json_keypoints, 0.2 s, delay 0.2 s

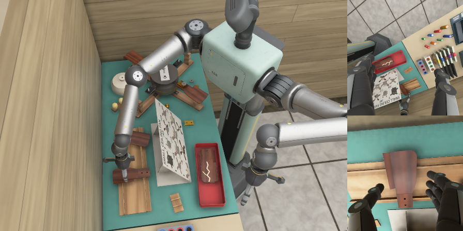R 645 -154 74, 2 0 -100, -58 -81 -1, 94, tips 0 -57 145, 23 55 147, 0 55 147, -23 55 147. L 407 382 441, 0 0 -100, 94 35 0, 126, tips 0 76 145, 23 -74 147, 0 -74 147, -23 -74 147. Base. Camera 915 502 1565, -38 -41 -83, -72 69 0
{"right": {"points": [642.6, -153.4, 194.0, 678.2, -107.4, 74.5, 611.9, -200.5, 73.6], "thumb": [0.0, -57.3, 145.2], "index": [23.0, 55.3, 147.0], "middle": [0.0, 54.7, 146.9], "ring": [-23.0, 55.1, 146.9]}, "left": {"points": [407.3, 382.5, 561.2, 475.7, 407.8, 441.1, 338.6, 357.1, 441.3], "thumb": [0.0, 75.7, 144.9], "index": [23.0, -74.0, 146.6], "middle": [0.0, -74.0, 146.6], "ring": [-23.0, -74.0, 146.6]}, "base": [0.0, 0.0, 0.000]}

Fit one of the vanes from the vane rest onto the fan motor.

{"right": {"points": [643.7, -143.4, 164.8, 679.7, -96.7, 45.7, 612.5, -189.5, 44.0], "thumb": [0.0, -57.6, 145.2], "index": [23.0, 55.7, 146.9], "middle": [0.0, 55.1, 146.9], "ring": [-23.0, 55.7, 146.8]}, "left": {"points": [407.5, 382.5, 561.1, 475.9, 407.9, 441.0, 338.9, 357.3, 441.2]}}
